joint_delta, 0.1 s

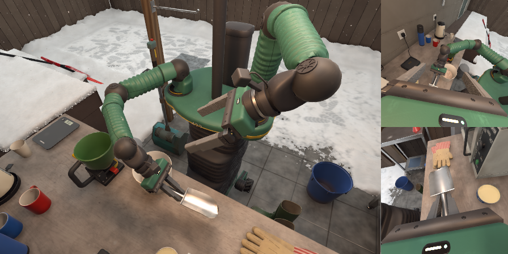R joints 25 88 90 86 121 -62 -47, 507 117 1039, -14 63 -77, 98 18 -3, 18. L joints 31 6 3 87 51 95 83, 462 181 1383, 24 -75 -62, -94 -33 3, 110. Torso joints 725. Base. Camera 753 383 1750, -55 -43 -71, -56 83 -6

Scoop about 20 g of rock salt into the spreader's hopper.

R533440515536517460554482 L500499500501500500500500 B500500500
